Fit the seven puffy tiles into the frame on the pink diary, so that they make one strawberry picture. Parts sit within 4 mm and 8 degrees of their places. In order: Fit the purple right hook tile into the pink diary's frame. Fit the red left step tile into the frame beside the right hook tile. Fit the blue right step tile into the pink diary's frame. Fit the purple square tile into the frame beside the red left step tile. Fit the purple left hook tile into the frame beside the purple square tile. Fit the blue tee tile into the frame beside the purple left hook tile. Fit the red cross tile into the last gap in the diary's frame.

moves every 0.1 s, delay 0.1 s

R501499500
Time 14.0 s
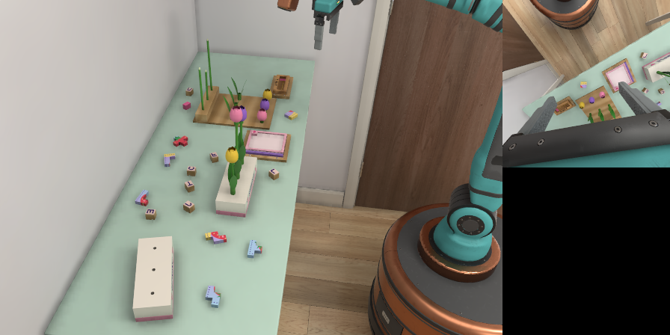C539 R551661588500600500453500412110

B503500500
B512501500
B525502501
R499500500 B538503501
B549503501
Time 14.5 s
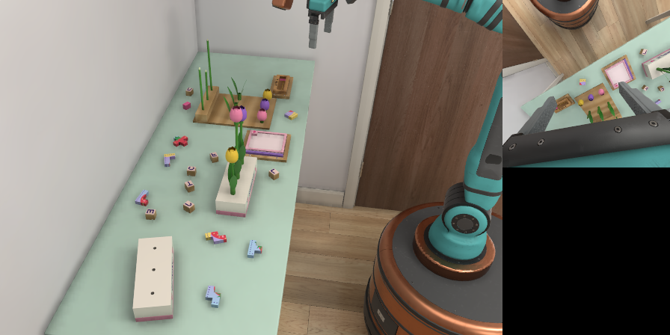C539 R546660590500600500453500412110

B557503501
B564504502
B568505502
B571505502
B570504502
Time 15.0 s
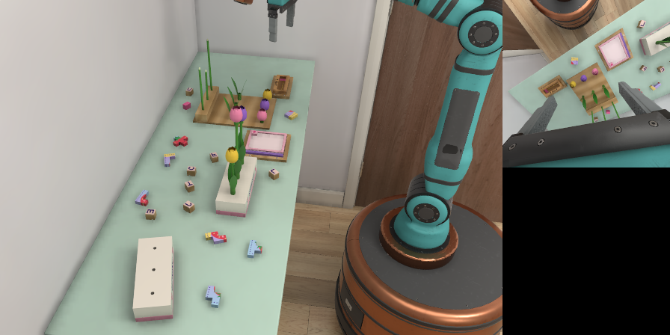C539 R514661603500600500454500411110

B566504502
B559504502
B551503501
B542503501
B531502501
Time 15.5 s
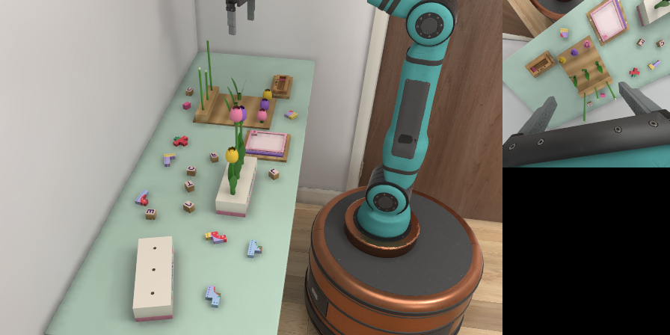C539 R487661614500600500454500411110

B518501501
hold
hold
hold
hold
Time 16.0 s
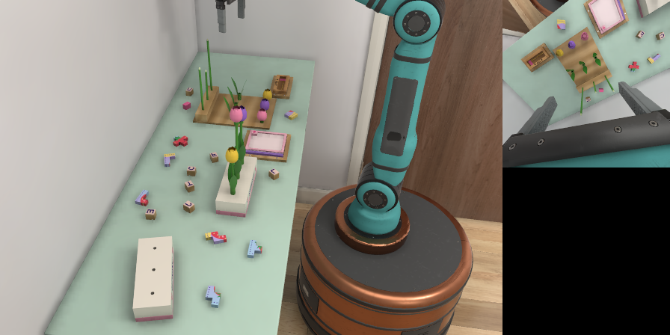C539 R483660616500600500454500411110

hold
hold
hold
R498499495500495500460
R493499488500488500460
R484501476500475500460
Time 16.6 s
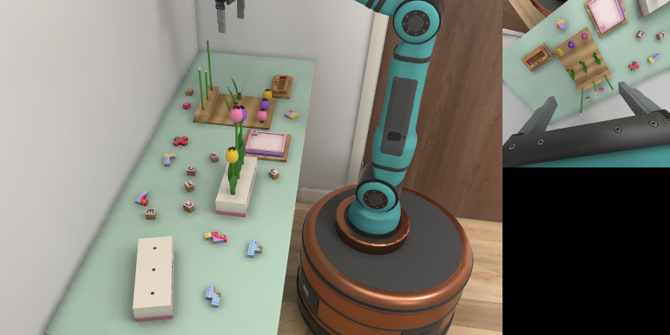C539 R483661616500600500455500411100

R475505463500463500460
R465516450500452500467
R458529440500446500500
R454546433500443500500
R453560430499441500500
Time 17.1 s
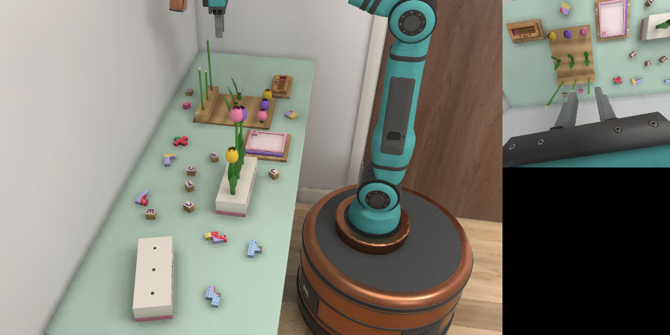C539 R473664602500600501501501400031

R452571429499441500500
R452577429499440500500
R451579429499440500500
R451579429499440501500
R453580431499441500500
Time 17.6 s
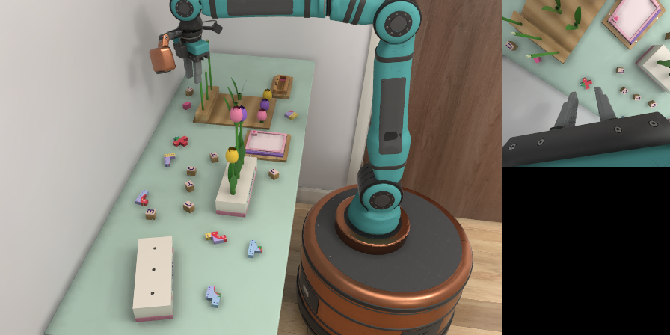C539 R453690576501600501571500430031

R455579434499442500500
R461574443499447500500
R469567454499455501500
R480552469499468501500
R489536482499481501500
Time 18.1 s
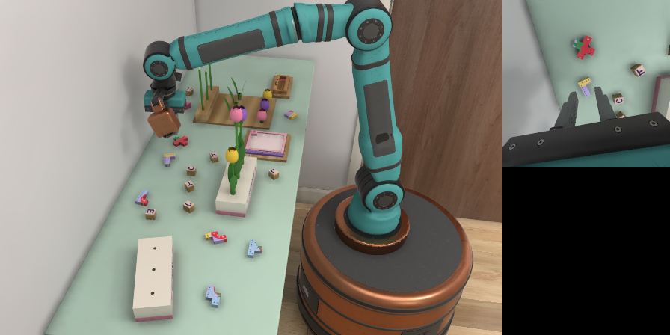C539 R436720552501600501600499497031

R495520491499491500500
hold
hold
hold
hold
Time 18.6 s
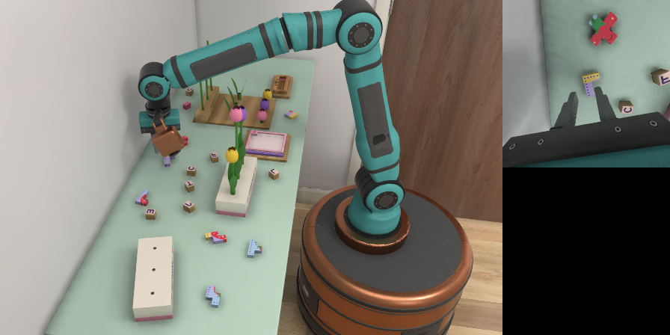C539 R432730548500600500599500514031

hold
hold
R502498501
R502497501
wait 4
R503502499
R505507498
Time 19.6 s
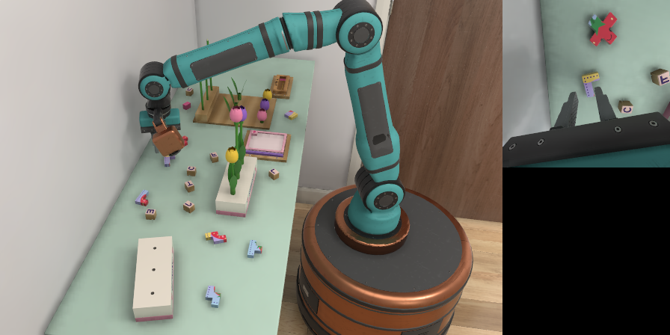C539 R433729548500600500599500514031

R506514497
R505518498
R504519499
R502518500
R502512500
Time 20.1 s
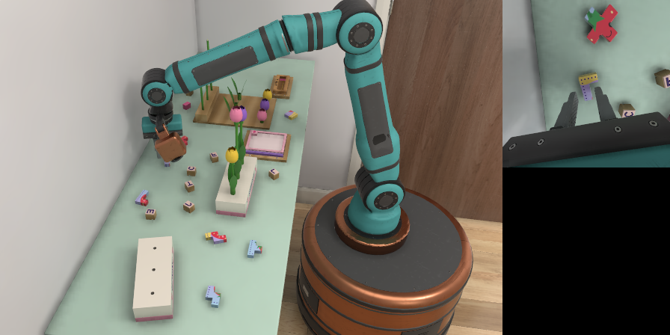C539 R434735547500600500599500514031

hold
hold
R501499500500500500481
hold
hold
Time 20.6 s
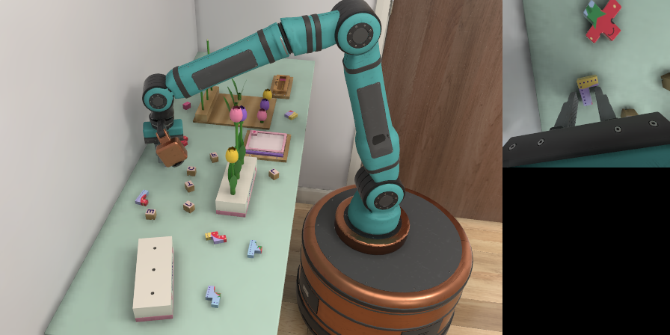C539 R434738547500600500599500514031

hold
hold
R501499501500500501495
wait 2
R501499501500500500500
hold
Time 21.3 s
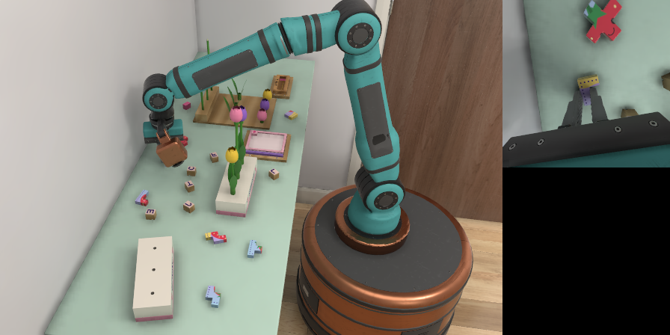C539 R434738547500600500599500514015

hold
R501491500500500500507
R502483500
R506470501500503500500
R512462504500507500500
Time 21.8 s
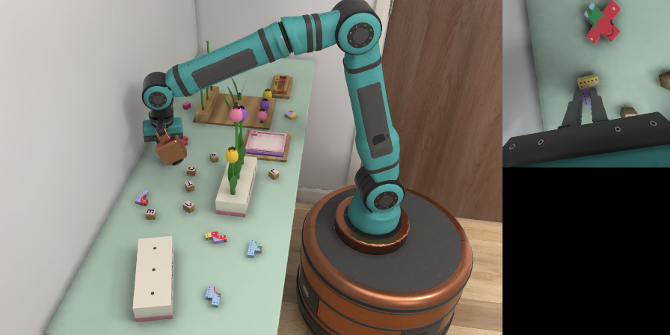C539 R434736547500600500599500514015

R524464509500518500500
R539473514500528500500
R556485520500539500500
R570492525500546500500
R580496528500550500500
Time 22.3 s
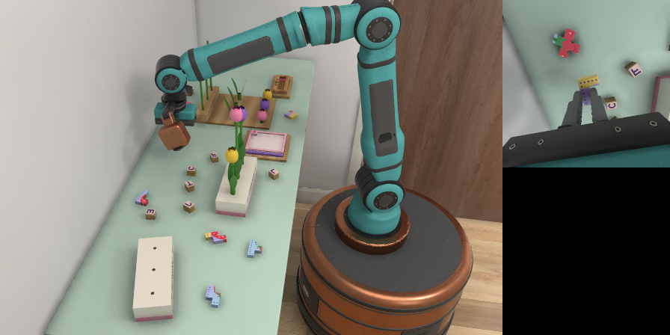C539 R446725551500600500599500483015

R584498530500552500500
R585499531500553500500
R585499530500553500500
R586499531501553500500
R586499530501552500500
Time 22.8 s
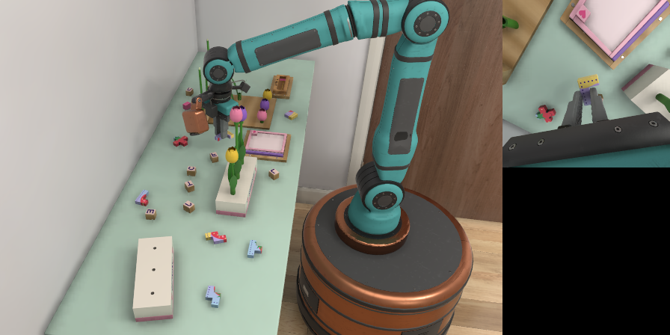C539 R478725562500600499564500424015

R584499530501552500500
R580500528500551500500
R569502525500547499500
R556504520500539499500
R538508513500528499500
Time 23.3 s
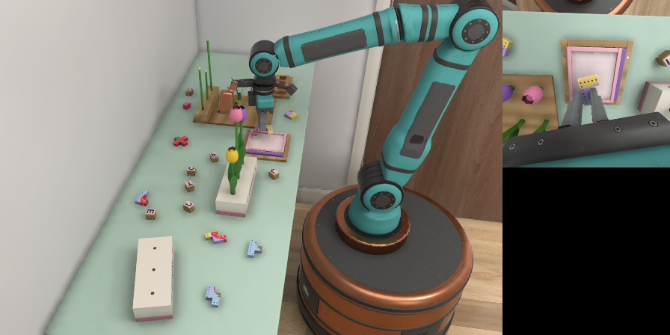C539 R511726573500600499497499400015

R522511507501517499500
R511510503
hold
hold
hold
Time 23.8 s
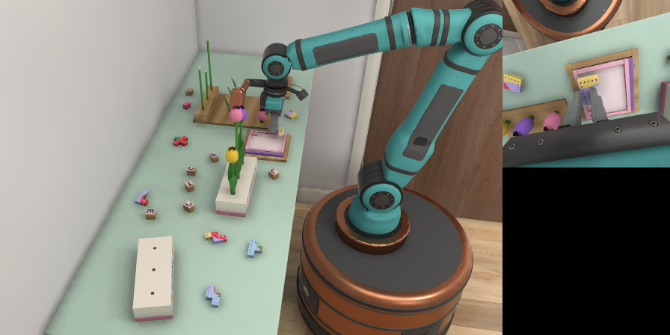C539 R516729575501600500482500402015

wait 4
R500499499
hold
hold
R501502499
R501505499
R501510499
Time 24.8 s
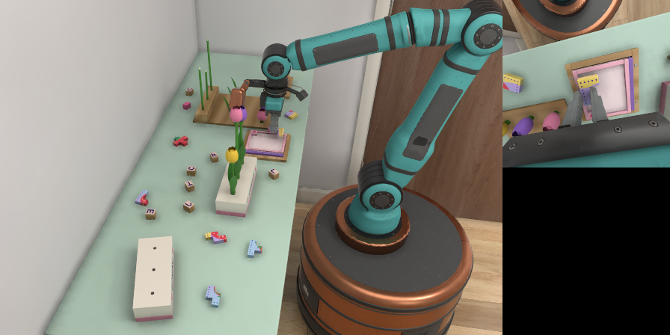C539 R516729574501600500482500402015

R501512499
R502511501
R503508502
R504504502
R503502501
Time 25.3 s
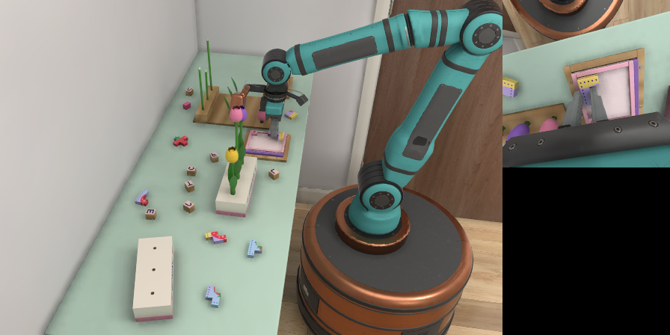C539 R516733575501600500483500402015

hold
hold
hold
R501499500500500500510
R501499500500500500505
hold
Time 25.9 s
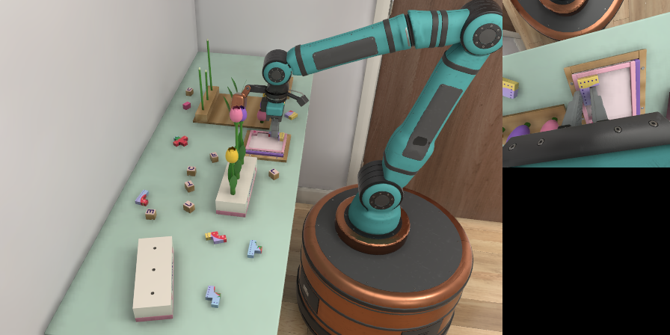C539 R517734575501600500483500402022

hold
hold
hold
R501491499
R500481499
R494464497500502501500
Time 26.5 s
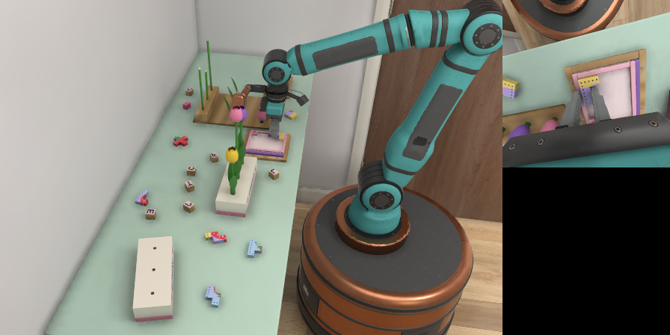C539 R517733575501600500483500402020

R485449495500505501528
R470439491500509500500
R456438487500513500500
R439449479500516500500
R426464472500520500500
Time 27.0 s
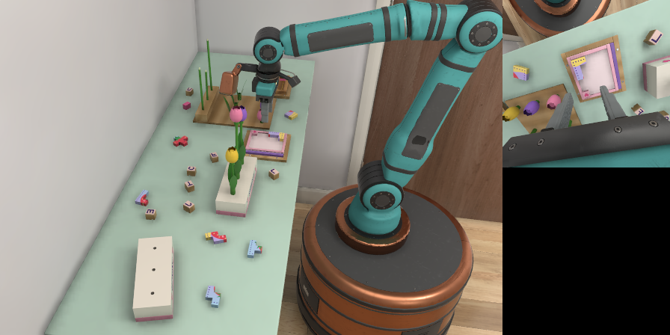C539 R508714572500600500473500404048

R417479462500522500500
R413490454500523500500
R416496443500523500500
R422499434499523500500
R432500424499523501500
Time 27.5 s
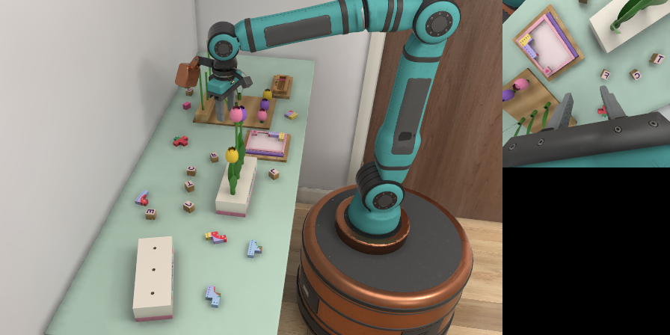C539 R473706555501600501444501417048

R444500415499523501500
R460500407500523501500
R476500401500523500500
R492500398499523500500
R506500398499523500500
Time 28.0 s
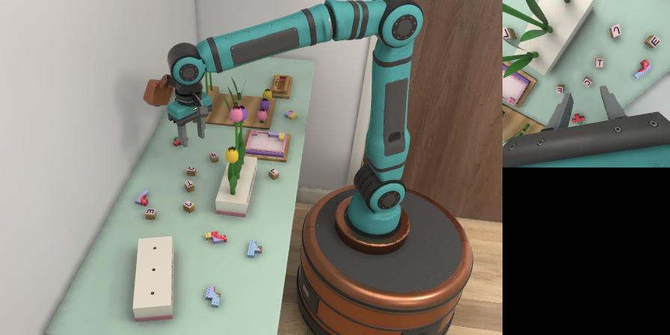C539 R456707524501600501424501435048

R519503399499523501500
R528510403499523501500
R532523412499522500500
R533537423499521500500
R530549439499518500500
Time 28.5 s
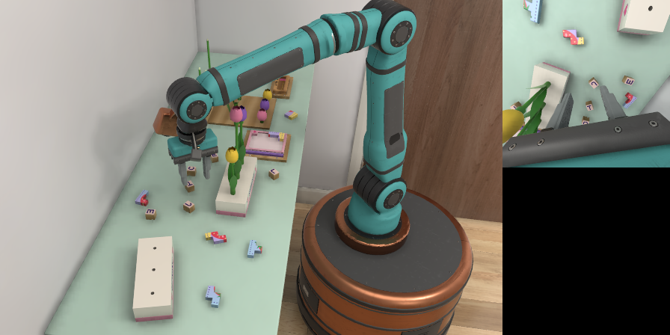C539 R463711487500600501408500461048

R526553454499514500500
R518546470499509500500
R512534483499505500500
R506519492
hold
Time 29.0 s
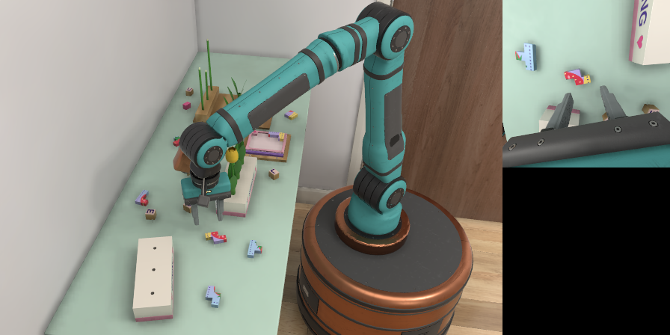C539 R470728472500600500403500476048

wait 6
R501498501
hold
hold
R503503500500501500500
R504508498
